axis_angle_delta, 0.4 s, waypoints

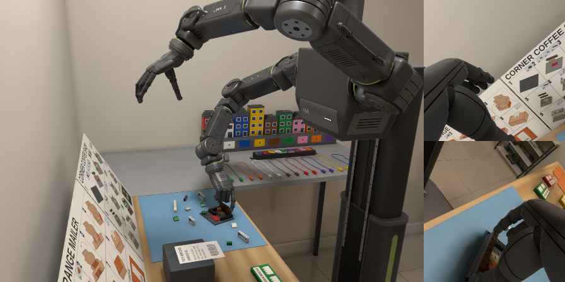R 327 -196 839, 0 0 -100, -30 95 0, 41, tips 13 2 104, 12 74 105, 5 37 52, -9 36 47, -18 35 42. L 568 -22 1250, 0 0 -100, -100 0 0, 81, tips 13 10 103, 18 -89 104, 3 -90 105, -11 -90 102, -24 -88 86. Base. Camera 697 898 1412, -27 -92 -29, -96 27 1

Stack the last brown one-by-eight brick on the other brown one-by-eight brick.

right position: 0.0 0.0 0.8; rotation: -0.61 -0.79 -0.02 0.6; gripper: 5.0; thumb: 0.0 -0.7 0.0; index: 0.0 0.7 0.0; middle: 0.0 -0.1 0.4; ring: 0.0 -0.2 0.2; little: 0.0 -0.1 0.3
left position: 0.0 0.0 0.0; rotation: -0.81 -0.54 0.21 0.1
base: 0.0 0.0 0.0
